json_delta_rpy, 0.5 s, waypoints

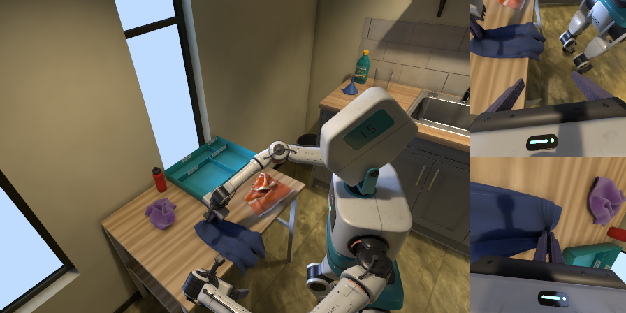R 672 -98 51, 38 -21 -90, 79 -43 43, 6. L 486 249 141, -19 -50 -85, -94 33 2, 128. Base. Camera 287 739 1132, 21 -76 -62, -98 -21 -7

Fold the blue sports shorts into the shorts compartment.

{"right": {"position": {"x": 35.5, "y": -18.9, "z": -3.9}, "rotation": {"roll": -4.2, "pitch": -8.3, "yaw": 0.2}, "grip": 0.03}, "left": {"position": {"x": -0.1, "y": 0.0, "z": -0.1}}}
